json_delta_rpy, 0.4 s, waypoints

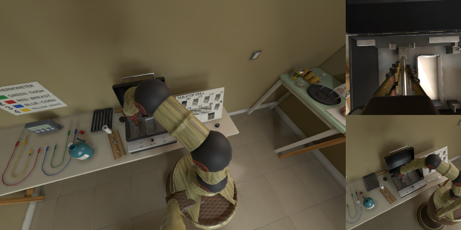R 568 295 99, 24 -2 -97, -6 -100 1, 17. Base. Camera 43 174 952, 50 -17 -85, -31 -95 0

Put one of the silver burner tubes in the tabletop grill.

{"arm": {"position": {"x": 0.0, "y": 0.5, "z": -1.0}, "rotation": {"roll": 0.0, "pitch": 0.0, "yaw": 0.1}, "grip": 0.23}, "base": {"forward": -0.1, "left": 0.0, "turn_left": 0.0}}
